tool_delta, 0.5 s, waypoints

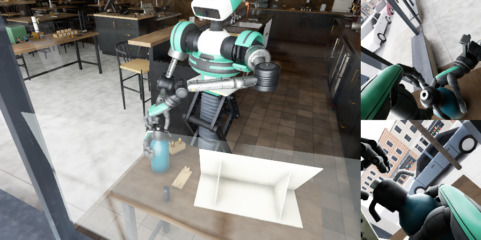R -81 675 867, 69 0 -73, -73 -1 -69, 89, tips 15 -12 123, 21 92 125, 4 92 126, -12 92 122, -27 96 107. L -86 555 870, 0 100 0, 98 0 -21, 53, tips 16 -13 124, 24 -80 125, 6 -81 126, -10 -40 65, -22 -40 58. Base. Camera 802, 1 52 86, 100 -2 0

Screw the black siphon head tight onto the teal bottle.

R499500500500500501485t500512503i500493501m500498500r500497500l499499501 L500500501500500397501t500500500i500500500m500500500r500500501l500500501 B500500500
